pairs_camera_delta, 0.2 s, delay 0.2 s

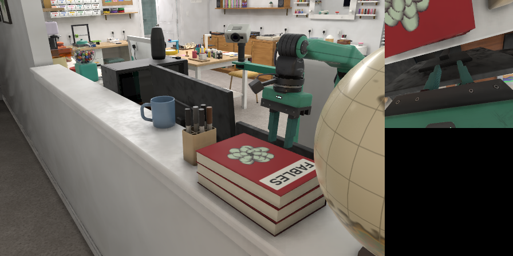R 213 27 777, -4 95 31, -55 -28 79, 39. Camera 389, -4 -93 -37

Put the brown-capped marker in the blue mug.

position x=-50 y=-58 z=+6 rotation rx=-10.5 ry=-1.4 rz=+15.9 grip=-20
